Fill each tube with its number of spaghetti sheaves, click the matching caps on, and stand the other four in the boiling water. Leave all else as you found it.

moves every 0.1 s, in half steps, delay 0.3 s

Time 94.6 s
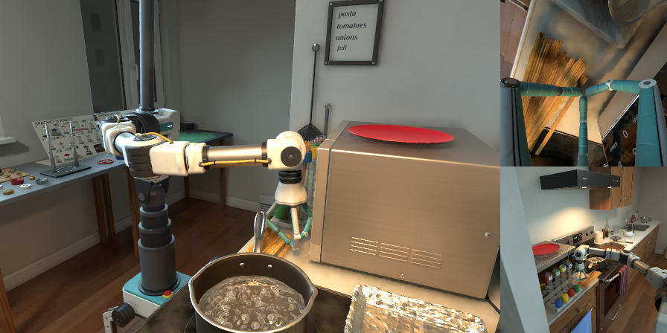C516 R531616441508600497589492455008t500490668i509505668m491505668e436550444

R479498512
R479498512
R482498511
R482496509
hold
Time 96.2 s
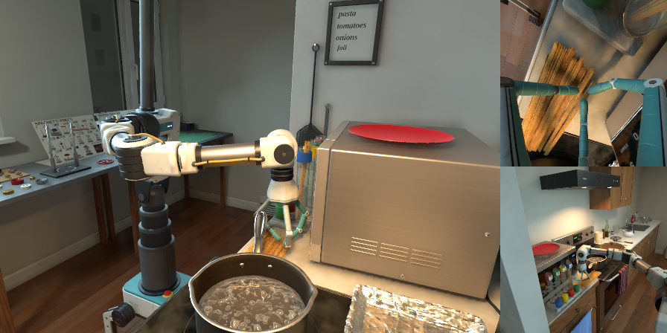C516 R527614444508600496589491456020t500484668i514508668m486508668e432549441

R470450530
R472452529
R481466521
hold
R496492505
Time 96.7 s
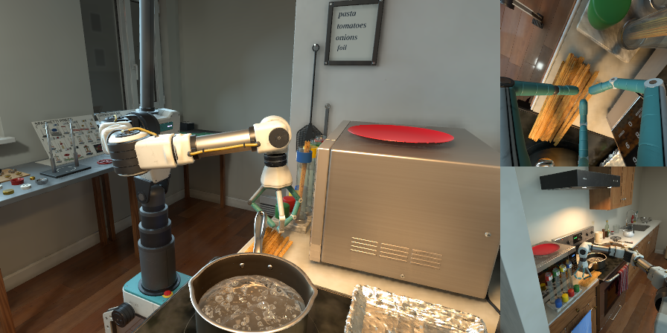C516 R521605449508600496589491456020t500484668i514508668m486508668e428546439

hold
hold
hold
hold
hold
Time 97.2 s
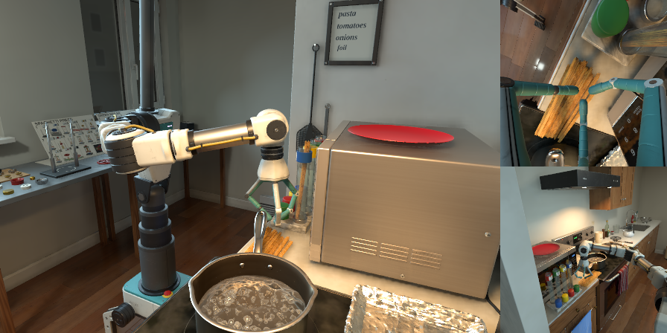C516 R520603450508600496589491455020t500484668i514508668m486508668e427545439

R499496502
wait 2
R496496501499500502500t500495500i504502500m496503500
R490496499499498504500t500489500i509505500m491505500
R488496498498498506500t500485505i513507505m487507505
R486494498498498506500t500484520i515508520m486508520
R488494498498498506500t500490528i508505527m492505527
R488494498498498506500
R490494499498498506500t500495510i504503511m496503511
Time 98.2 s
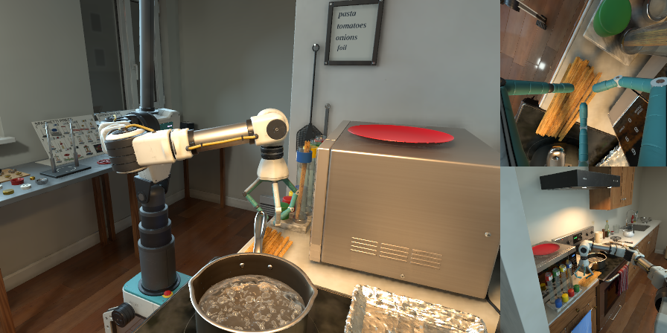C516 R519603449506600496590493456047t500469673i526515672m474515672e427544439

R490494499498498506500t500495503
R492494500498500506500m496502502
R491494501500500506500
R494494506500498506500
R496496511498498506500
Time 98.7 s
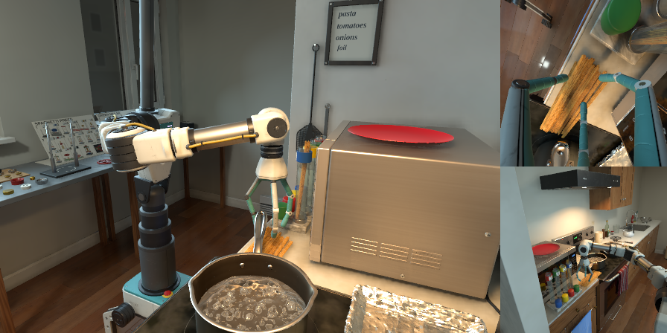C516 R516602448502600495590496458073t500457699i537522700m463522700e428544440

R498496514498498506500
R499496516498498506500
R497494518498498506500
R495494522498498508500
R494494527
